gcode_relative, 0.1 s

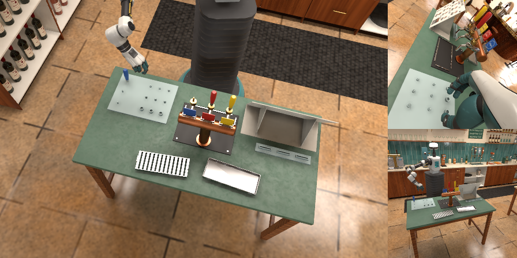R 398 -506 214, 2 2 -100, 61 79 3, 38, tips 15 21 124, 24 73 126, 6 73 125, -10 40 66, -21 39 59. Base. Camera 1432 -407 1552, -45 10 -89, 10 99 6

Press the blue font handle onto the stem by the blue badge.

G91 G1 X-13.7 Y-15.6 Z-11.1 A0.0 B-0.1 C0.7 S37.3
